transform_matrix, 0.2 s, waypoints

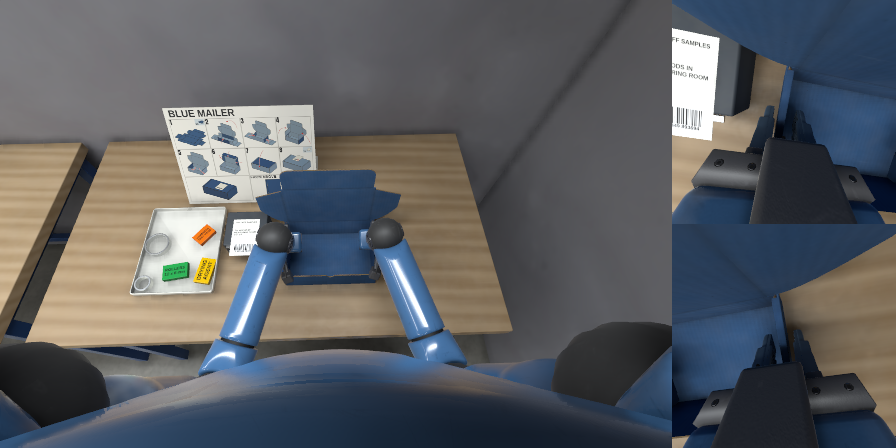R 482 -123 62, 37 -2 -93, 0 -100 2, 29. L 480 123 61, 37 2 -93, 0 -100 -2, 28. Base. Head -2 61. Camera 97 -3 876, 48 -2 -88, -3 -100 0
right matrix: 0.929 -0.001 0.370 0.482 0.005 -1.000 -0.016 -0.123 0.370 0.017 -0.929 0.062; gripper: 0.029
left matrix: 0.928 -0.002 0.371 0.480 -0.009 -1.000 0.016 0.123 0.371 -0.018 -0.928 0.061; gripper: 0.028
base: 0.000 0.000 0.000
head: -0.033 1.068

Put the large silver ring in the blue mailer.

right matrix: 0.955 -0.018 0.297 0.469 -0.018 -1.000 -0.003 -0.126 0.297 -0.003 -0.955 0.111; gripper: 0.032
left matrix: 0.952 0.014 0.305 0.466 0.010 -1.000 0.016 0.129 0.305 -0.012 -0.952 0.109; gripper: 0.068
base: 0.000 0.000 0.001
head: -0.034 1.068
